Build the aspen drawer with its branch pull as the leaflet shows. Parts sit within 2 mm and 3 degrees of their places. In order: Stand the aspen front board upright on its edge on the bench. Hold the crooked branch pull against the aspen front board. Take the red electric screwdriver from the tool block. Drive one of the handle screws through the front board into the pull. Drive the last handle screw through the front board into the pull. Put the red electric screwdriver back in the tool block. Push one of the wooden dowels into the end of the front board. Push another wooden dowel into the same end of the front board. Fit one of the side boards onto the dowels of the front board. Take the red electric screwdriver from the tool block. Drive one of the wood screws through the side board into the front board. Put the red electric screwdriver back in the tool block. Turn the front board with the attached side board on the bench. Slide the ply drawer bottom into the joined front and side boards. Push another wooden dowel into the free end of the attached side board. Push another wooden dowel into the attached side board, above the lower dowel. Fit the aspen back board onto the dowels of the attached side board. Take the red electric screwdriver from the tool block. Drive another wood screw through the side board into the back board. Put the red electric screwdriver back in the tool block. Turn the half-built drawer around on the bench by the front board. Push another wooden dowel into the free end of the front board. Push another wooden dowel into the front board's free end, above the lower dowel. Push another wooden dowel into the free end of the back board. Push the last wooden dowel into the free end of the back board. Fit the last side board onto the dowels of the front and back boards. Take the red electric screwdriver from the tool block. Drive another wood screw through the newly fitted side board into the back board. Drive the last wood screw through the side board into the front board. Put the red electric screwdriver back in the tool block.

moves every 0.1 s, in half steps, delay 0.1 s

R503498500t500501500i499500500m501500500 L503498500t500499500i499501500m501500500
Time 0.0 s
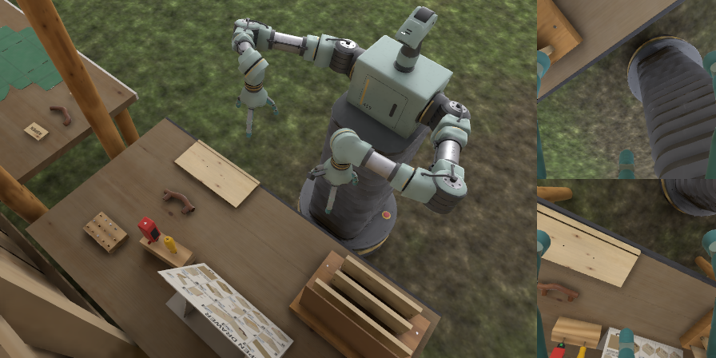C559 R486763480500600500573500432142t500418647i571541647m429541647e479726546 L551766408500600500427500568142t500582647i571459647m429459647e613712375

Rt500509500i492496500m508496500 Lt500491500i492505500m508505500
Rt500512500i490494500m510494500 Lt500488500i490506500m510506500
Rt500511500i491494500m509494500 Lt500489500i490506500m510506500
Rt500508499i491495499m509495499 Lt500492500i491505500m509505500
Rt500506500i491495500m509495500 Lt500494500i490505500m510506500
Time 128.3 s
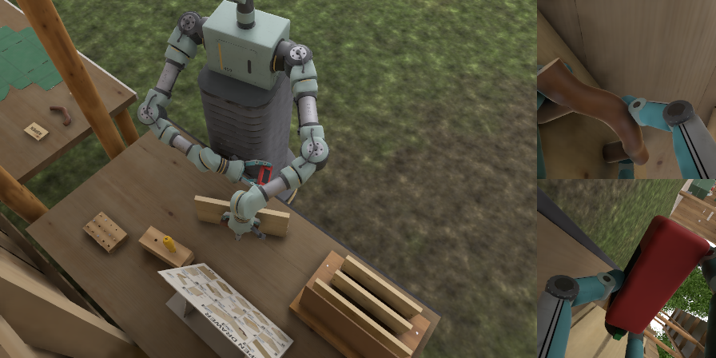C559 R492824449589543487541410486076t500491644i557539650m456540651e386784500 L473822392488599504483501401076t500500642i553468647m434462647e536752433

R499494503 L497498499499500498500
R500494500 L497498499501500497500
hold
R499494498 L499500498501500497500
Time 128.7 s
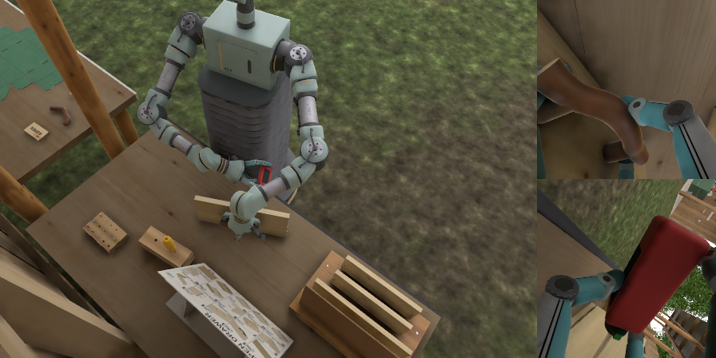C559 R492824449589543487541410486076t500491644i557539650m456540651e386784500 L472822392488599504483502401076t500500642i553468647m434461647e535752432

L499500498501500497500
R499494498 L499500498501500497500
R500494500502502499500 L497498499503498496500
R499494498 L497498499
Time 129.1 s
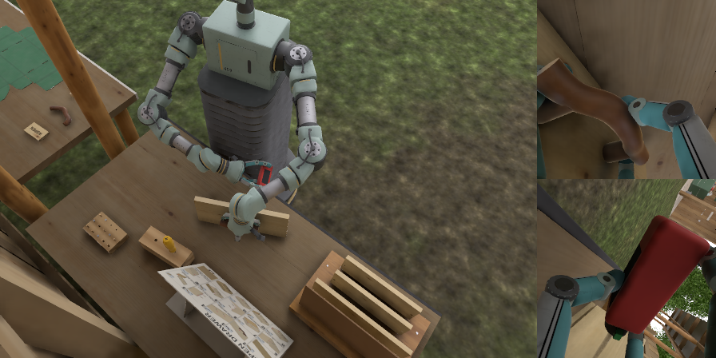C559 R492824448589543487541410486076t500491644i557539650m456540651e387784500 L472822392489599506483504402076t500500642i553468647m434462647e534752432

L497498499
L497498499502500499500
R500496500 L497498499502500499500
R500494500 L499500498504500498500
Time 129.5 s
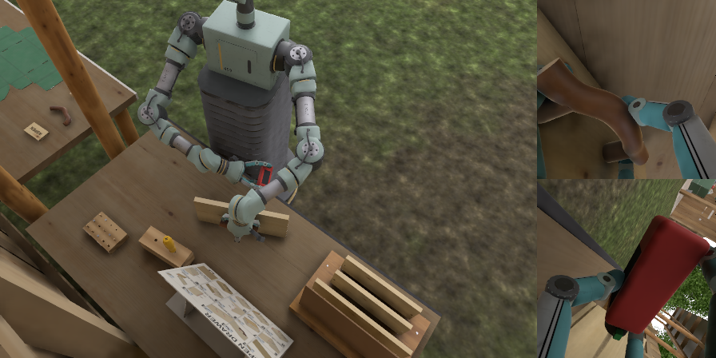C559 R492824448589543487541410485076t500491644i557539650m456540651e387784500 L472822391489599508483506402076t500500642i553468647m434461647e532752432

L499498498
R498494501
hold
hold
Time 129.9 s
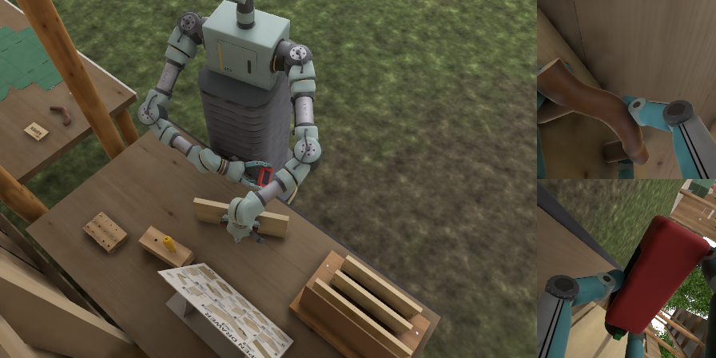C559 R492824447589543487541410485076t500491644i557539650m456540651e387784500 L472823391490599510483509402076t500500642i553468647m434461647e530752432

R499496503
L499498503
hold
Lt500494496i502499502m504503503
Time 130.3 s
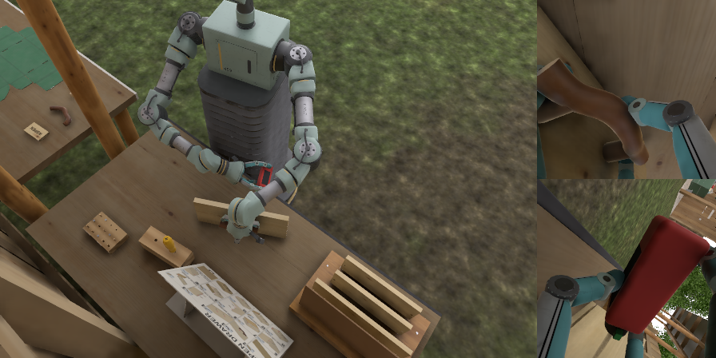C559 R492824447589543487541410485076t500491644i557539650m456540651e387784500 L472823391490599510483508402076t500500642i553468647m434461647e530752432

Lt500524505i505497503m498499502
Lt500526504i502499503m500500503
Lt500525502i499501503m500501502
Lt500510501i500499502m498498500
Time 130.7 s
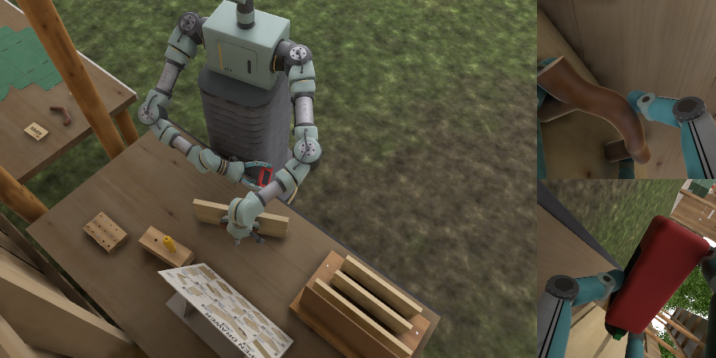C559 R492824447589543487541410485076t500491644i557539650m456540651e387784500 L472823391490599510483508402095t500516646i560465649m431460648e530752432

Lt500496501i501497502m498497499
Lt500491501i504494500m499497498
hold
Lt500495499i504496497m502501499
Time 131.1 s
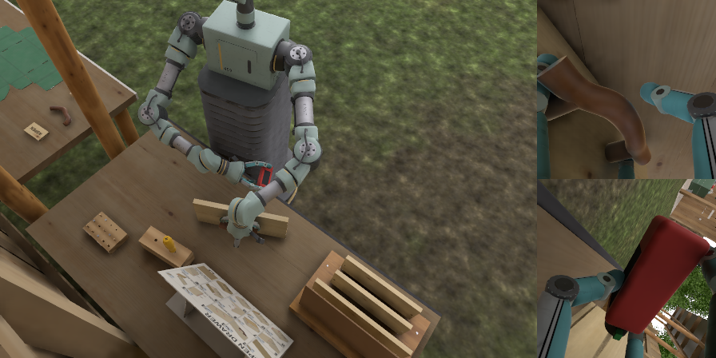C559 R492824447589543487541410485076t500491644i557539650m456540651e387784500 L472823391490599510483508402105t500521647i565462650m428458647e530752432

Li507494494m503503499
Li510491492m502502501
Li509491491m500500501
Li509491492
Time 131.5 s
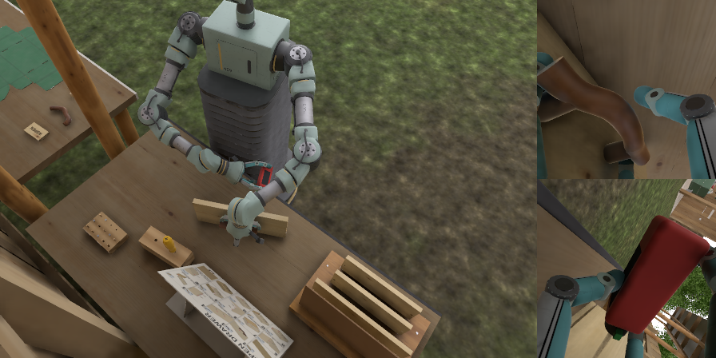C559 R492824447589543487541410485076t500491644i557539650m456540651e387784500 L472823391490599510483508402103t500517646i570459647m431459646e530752432

Li506493496m499500501
Li500496502m499502501
Li487504508m500504501
Li487505508m501505500
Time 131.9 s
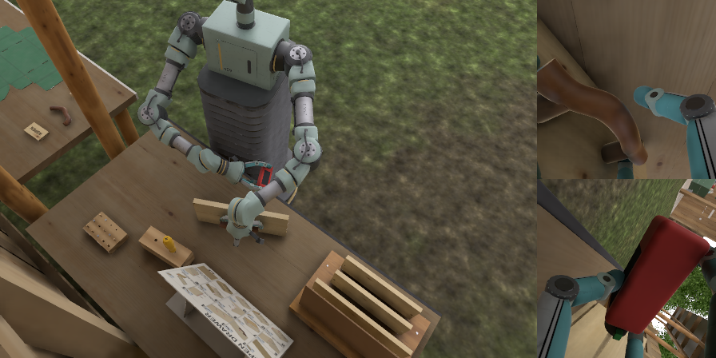C559 R492824447589543487541410485076t500491644i557539650m456540651e387784500 L472823391490599510483508402109t500517646i575455643m429457647e530752432

Li486506507m500505499
Li488507506m501501499
Li492507504m500497499
Li496505501m501494499
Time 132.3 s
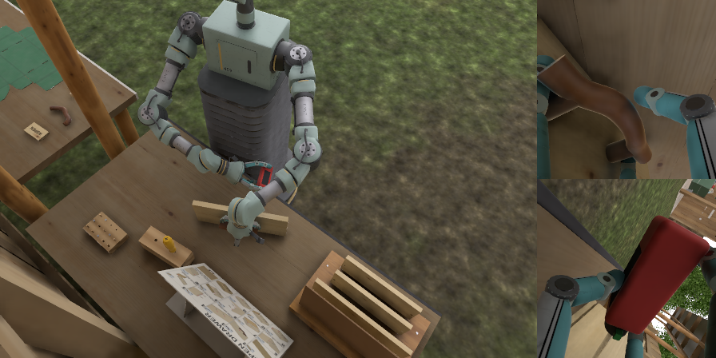C559 R492824447589543487541410485076t500491644i556540650m455540651e387784500 L472823391490599510483508402100t500517646i565460650m429462647e530752432

Li502501498m502492500
Li511493492m503492500
Li510491491m503495501
Li511490490m502500502
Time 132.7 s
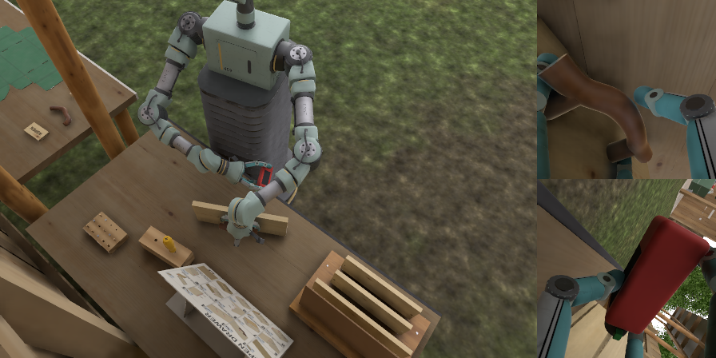C559 R492824447589543487541410485076t500491644i556540650m455540651e387784500 L472823391490599510483508402102t500517646i566462649m430455646e530752432

Li508491493m501506502
Li500499501m499508501
L502496504499500498500i489506508m499512500
L500494504498500496500i489507508m496510498
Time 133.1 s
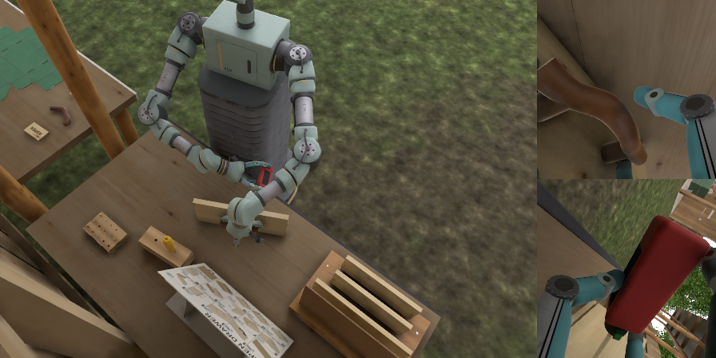C559 R492824447589543487541410485076t500491644i556540650m455540651e387784500 L472823391490599510483508402108t500517646i575455642m431457648e530752432

L498492505497500495500i489508508m496509497
L496490506494500492500i489508506m496502497
L496488506493500490500i492505505m499495500
L496486506492502488500i496500502m501492501
